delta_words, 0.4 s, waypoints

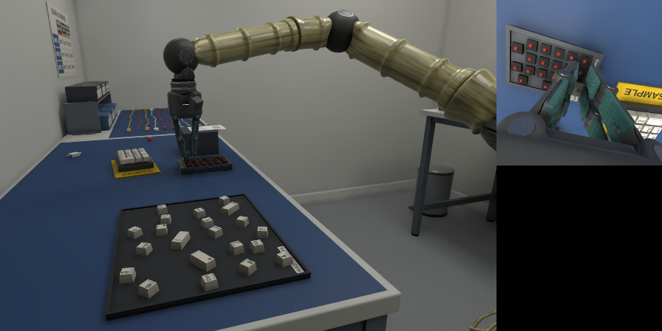R -163 208 866, 0 100 0, -96 0 -29, 14. Camera 1129, 0 28 96, 100 1 0

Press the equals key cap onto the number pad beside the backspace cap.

R down 1 near 1 tipaway 0 close 14
